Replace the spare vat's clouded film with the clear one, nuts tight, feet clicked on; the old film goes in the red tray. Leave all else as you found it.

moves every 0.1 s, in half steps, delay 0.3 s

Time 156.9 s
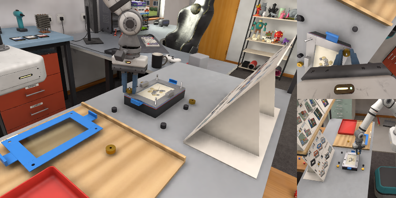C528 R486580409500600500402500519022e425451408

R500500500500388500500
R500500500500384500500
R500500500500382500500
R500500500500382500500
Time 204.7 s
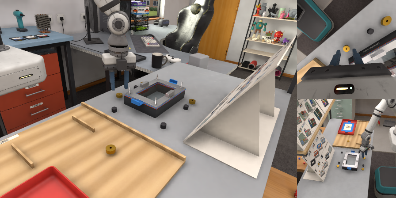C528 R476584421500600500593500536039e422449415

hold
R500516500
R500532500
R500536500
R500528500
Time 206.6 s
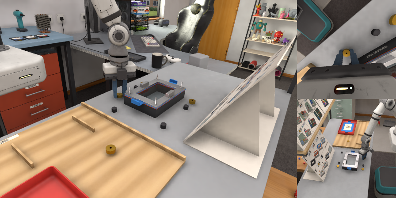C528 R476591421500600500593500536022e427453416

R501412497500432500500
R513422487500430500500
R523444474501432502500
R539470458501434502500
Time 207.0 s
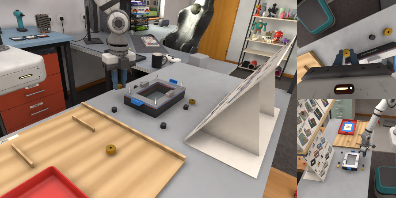C528 R476577420500600500573500568022e418445414

R546490449500440500500
R537506458500452500500
R523512474500466500500
R509508489499482498500
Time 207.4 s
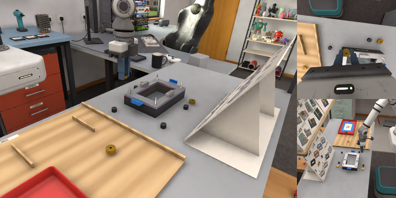C528 R483569412500600500534500594022e418444410

hold
hold
R501498502
hold
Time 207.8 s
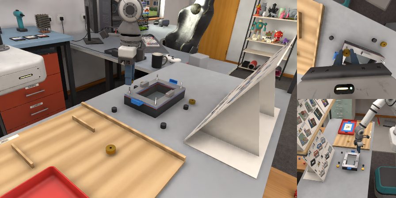C528 R486571409500600500518500598022e420446408

hold
hold
R500510500
R502520499
R503524501
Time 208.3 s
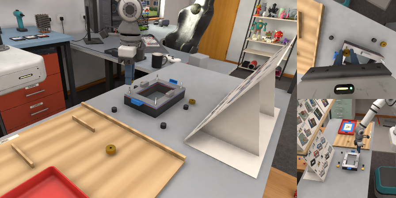C528 R486571409500600500518500598022e420446408

R501518502
R498510501
hold
hold
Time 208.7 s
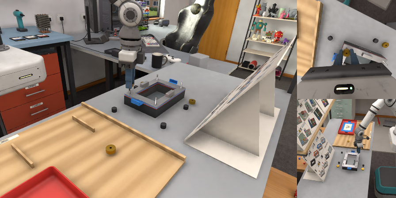C528 R486574409500600500518500598022e422448408

hold
hold
hold
R500508500
R500518500
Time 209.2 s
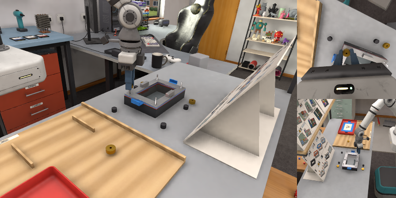C528 R486575409500600500518500598022e423449408

R500522500
R500518500
hold
R500502500500508500500
R502500499500546500500
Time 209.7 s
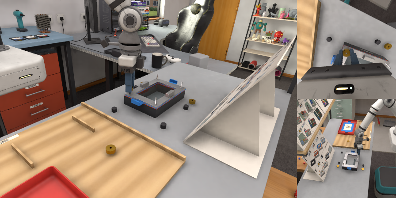C528 R486579409500600500518500598022e425451408

R502500499500588500500
R502500499500610500500
R502500499500616500500
R500500500500616500500
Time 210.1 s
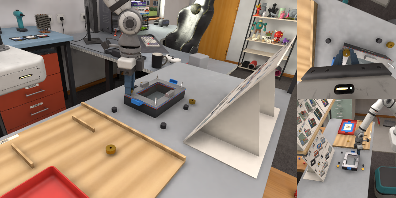C528 R486580409500600500540500592022e425451408

R500500500500614500500
R501500502500614500500
R501500502500616500500
R501500502500616500500
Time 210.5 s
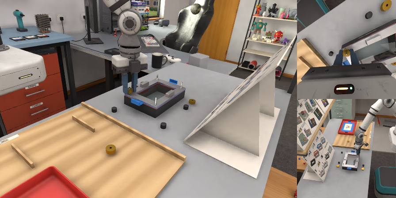C528 R486580409500600500595500532022e425451408

R501500502500614500500
R501500502500614500500
R501500502500614500500
R501500502500614500500
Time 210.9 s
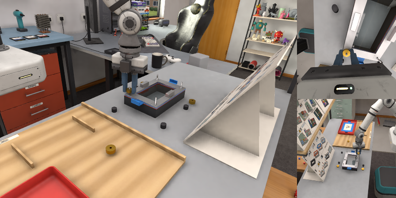C528 R486580409500600500581500442022e425451409

R501500502500614500500
R503500501500616500500
R503500501500616500500
R503500501500614500500
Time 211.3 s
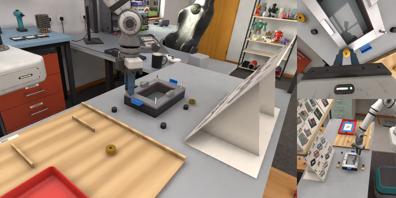C528 R486580409500600500522500402022e425451409

R503500501500614500500
R503500501500614500500
R503500501500614500500
R503500501500616500500
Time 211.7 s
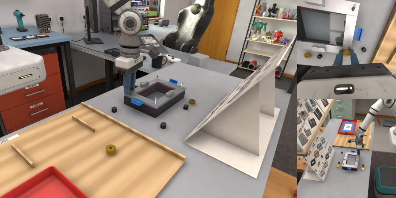C528 R486580409500600500442500419022e425451409

R503500501500616500500
R503500501500614500500
R503500501500614500500
R503500501500616500500
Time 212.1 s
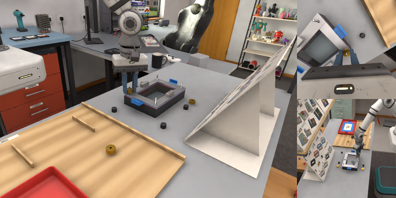C528 R486580409500600500400500500022e425451409

R503500501500616500500
R502500499500614500500
R502500499500606500500
R502500499500568500500
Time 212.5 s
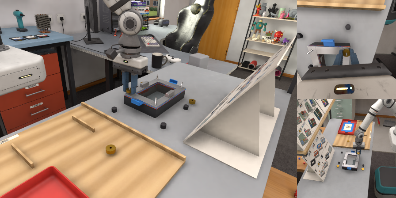C528 R486580409500600500426500567022e425451408

R502500499500526500500
hold
hold
R503500501500500500510
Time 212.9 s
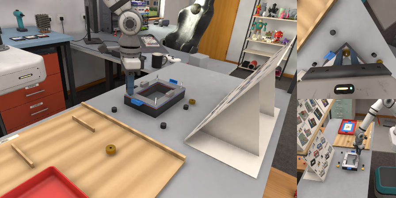C528 R486580409500600500478500598022e425451408

hold
R500500500
hold
R497498499500490500500
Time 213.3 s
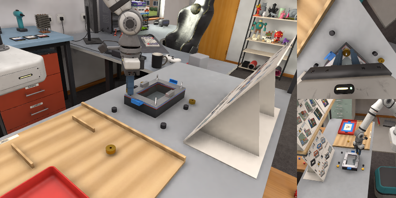C528 R487580409500600500479500598032e425451408

R500500500500452500500
R500500500500410500500
R500500500500388500500
R498498501500382500500
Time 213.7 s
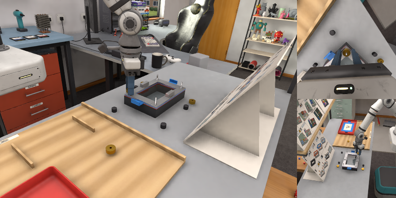C528 R487580409500600500465500594032e425451408

R498498501500382500500
R500500500500384500500
R500500500500384500500
R500500500500382500500
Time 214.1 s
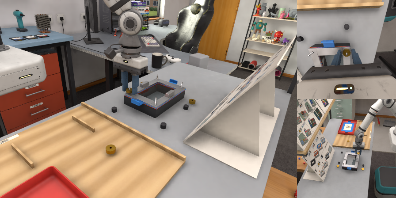C528 R486580409500600500407500537032e425451409

R500498500500382500500
R500500500500384500500
R500500500500384500500
R500500500500384500500
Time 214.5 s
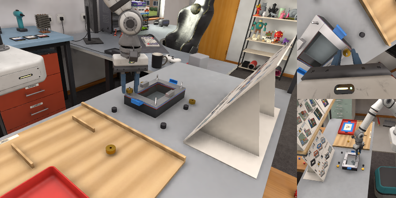C528 R486580409500600500411500454032e425451409

R500498500500384500500
R500498500500382500500
R500500500500382500500
R500500500500384500500
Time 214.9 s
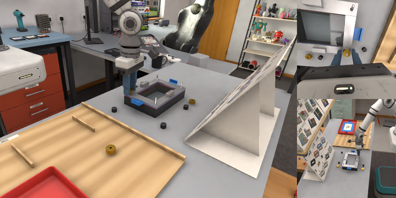C528 R487580409500600500476500403032e425451409

R500500500500384500500
R500498500500382500500
R498500501500382500500
R500500500500384500500
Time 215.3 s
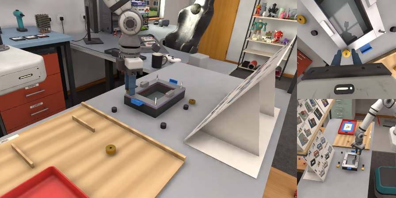C528 R487580409500600500567500425032e425451409

R500500500500384500500
R500498500500392500481
R498500501500430500500
hold
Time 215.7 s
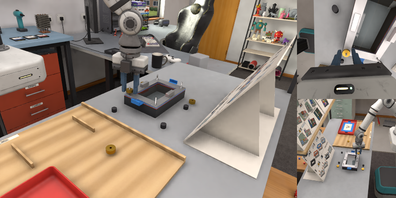C528 R487580409500600500600500501032e425451408

R500500500500496500500
hold
hold
R502498499499508498500
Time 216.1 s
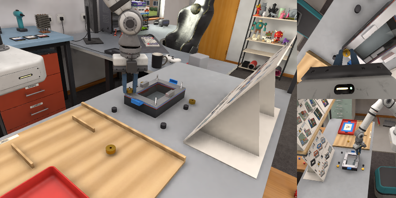C528 R486580409500600500598500522022e425451409

R502498499499548498500
R502498499500592500500
R502500499500614500500
R502500499500616500500
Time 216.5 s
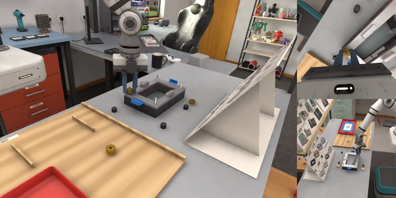C528 R486580409500600500600500508022e425451409

R502500499500616500500
R500500500500618500500
R500500500500618500500
R500500500500616500500
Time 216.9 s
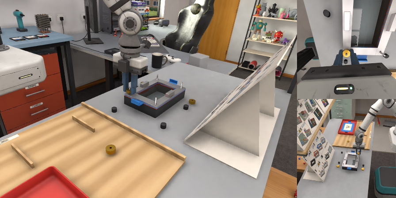C528 R486580409500600500573500432022e425451408

R500500500500616500500
R500500500500618500500
R500500500500618500500
R501500502500616500500
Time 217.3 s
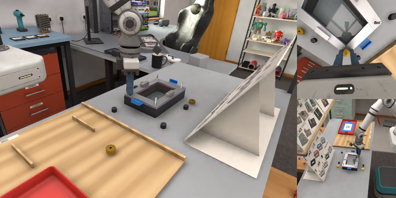C528 R486580409500600500496500400022e425451408

R501500502500616500500
R501500502500618500500
R501500502501618502500
R501500502501616502500
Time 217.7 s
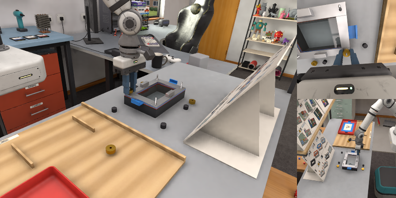C528 R486580409500600500416500446022e425451409

R501500502500616500500
R501500502500618500500
R501500502500618500500
R503500501500618500500
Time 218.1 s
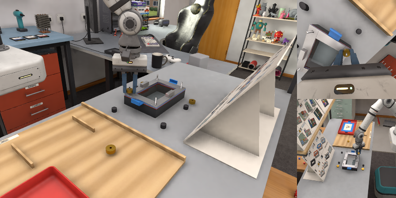C528 R486580409500600500402500518022e425451408

R503500501500616500500
R503500501500608500500
R503500501500570500500
hold
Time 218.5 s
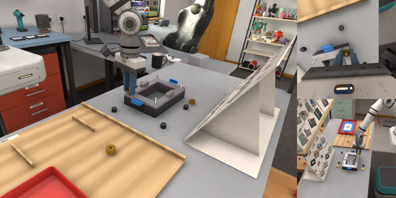C528 R486580409500600500449500586022e425451408

R503500501500504500500
hold
R503500501500500500510
hold
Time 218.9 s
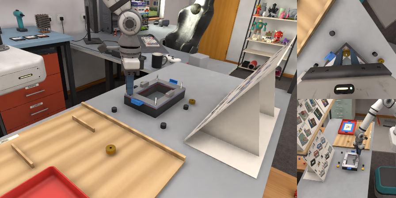C528 R486580409500600500479500598022e425451408

hold
hold
hold
hold
R500500500500492500500
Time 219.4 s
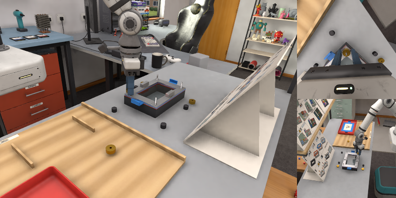C528 R487580409500600500479500598032e425451409

R500500500500452500500
R500500500500408500500
R498498501500388500500
R498500501500384500500
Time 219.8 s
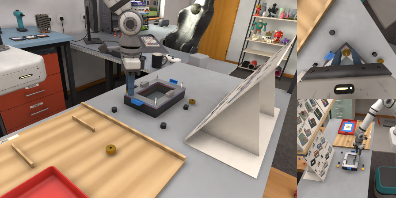C528 R487580409500600500457500590032e425451409

R500500500500382500500
R500500500500382500500
R500498500500384500500
R499498498500384500500
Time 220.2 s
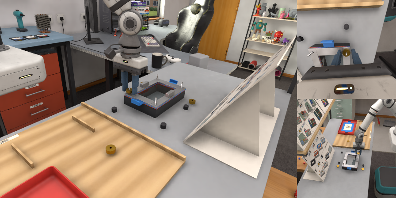C528 R486580409500600500407500537032e425451409

R499500498500384500500
R500500500500384500500
R500500500500382500500
R500498500500382500500
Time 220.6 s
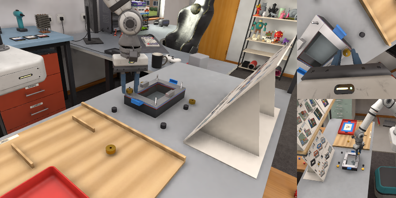C528 R486580409500600500417500445032e425451409

R500498500500384500500
R500500500500384500500
R500500500500382500500
R500500500500382500500
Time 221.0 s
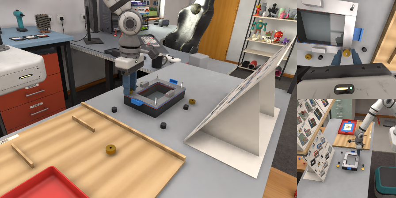C528 R486580409500600500477500403032e425451408

R500498500500384500500
R500500500500384500500
R500500500500384500500
R498500501500382500500
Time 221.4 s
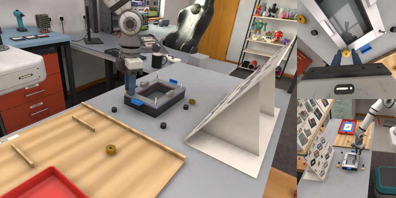C528 R487580409500600500558500419032e425451408

R498498501499382498500
R498498501499392498481
R500500500500432500500
R502500499500474500500
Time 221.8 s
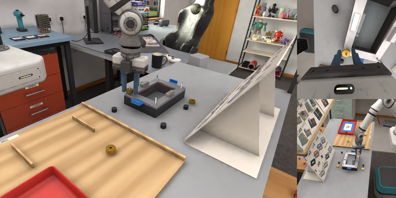C528 R486580409500600500600500491032e425451408

hold
hold
hold
R502500499500508500500
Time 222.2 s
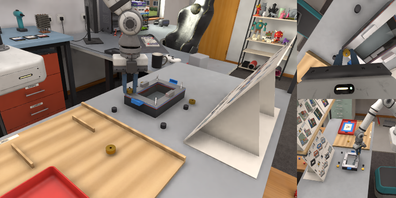C528 R486580409500600500598500522022e425451408

R502500499500548500500
R502500499500592500500
R502500499500614500500
R500500500500618500500
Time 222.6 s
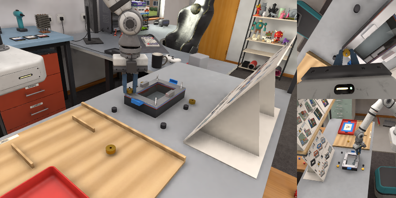C528 R486580409500600500600500508022e425451408

R500500500500618500500
R500500500500618500500
R500500500500618500500
R500500500500618500500
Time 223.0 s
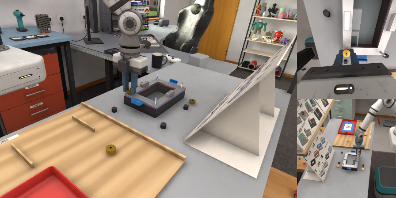C528 R486580409500600500565500424022e425451408

R500500500500616500500
R500500500500616500500
R500500500500616500500
R500500500500618500500
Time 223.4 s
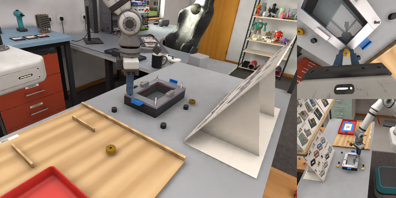C528 R486580409500600500485500401022e425451409

R501500502501618502500
R501500502501616502500
R501500502500616500500
R501500502500618500500
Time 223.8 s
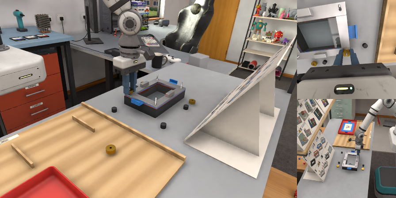C528 R486580409500600500422500438022e425451409

R501500502500618500500
R501500502500618500500
R501500502500616500500
R501500502500616500500
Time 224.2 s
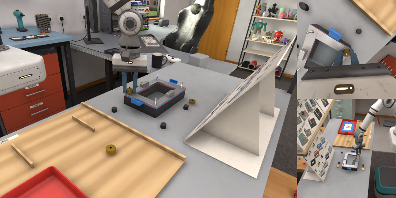C528 R486580409500600500402500518022e425451409

R501500502500618500500
R501500502500610500500
R501500502500570500500
hold
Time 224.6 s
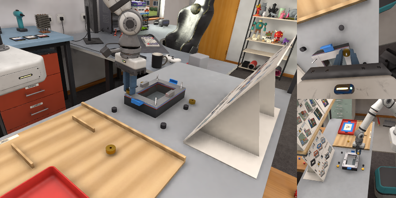C528 R486580409500600500450500586022e425451408

hold
hold
R503500501500500500510
hold
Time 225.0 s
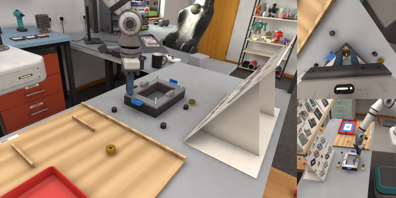C528 R486580409500600500478500598022e425451409

hold
hold
R497500499500474500500
R498500501500430500500
R500500500500396500500
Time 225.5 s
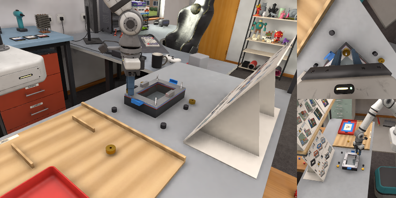C528 R487580409500600500479500598032e426451409

R500498500500386500500
R500500500500384500500
R500500500500384500500
R500500500500384500500
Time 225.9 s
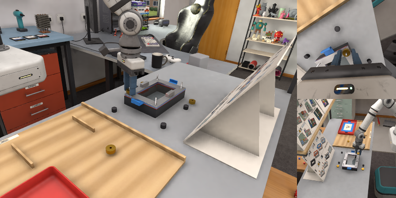C528 R487580409500600500424500565032e426451409

R500498500500386500500
R498498501500386500500
R500500500500384500500
R500500500500384500500
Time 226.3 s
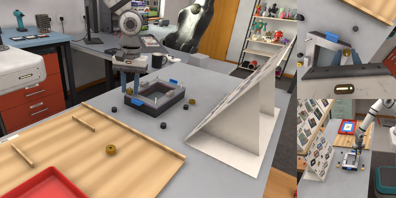C528 R487580409500600500400500496032e425451409

R500500500500384500500
R500500500500384500500
R500500500500386500500
R500498500500386500500
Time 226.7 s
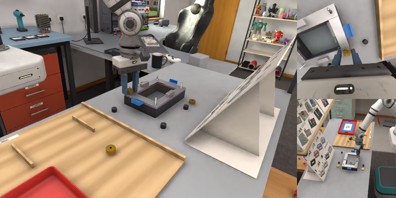C528 R486580409500600500445500417032e425451409

R500498500500384500500
R500500500500384500500
R500500500500384500500
R500500500500384500500
